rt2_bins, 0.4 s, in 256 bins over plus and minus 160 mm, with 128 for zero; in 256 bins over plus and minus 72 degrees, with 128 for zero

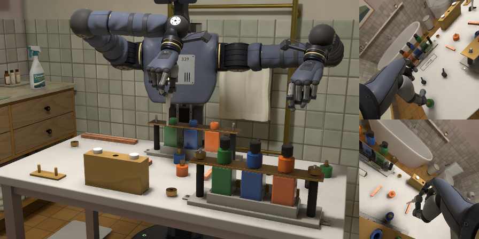R 525 22 1065, 1 0 -100, 96 -27 1, 10, tips 17 29 107, 18 63 108, 6 45 62, -10 43 56, -22 42 51. L 531 389 1042, 0 0 -100, -87 50 0, 36, tips 15 -12 112, 15 -82 113, 6 -43 74, -10 -40 66, -21 -39 60. Base. Camera 1655 211 1277, -96 -13 -24, -13 99 0

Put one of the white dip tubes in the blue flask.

0 70 167 131 128 128 128 255 128 128 128 128 128 128 128 128 128 128 128 128 128 128 128 128 128 128 128 128 128 159 128 128 128 128 128 128 128 128 128 128 128 128 128 128 128 128 128 128
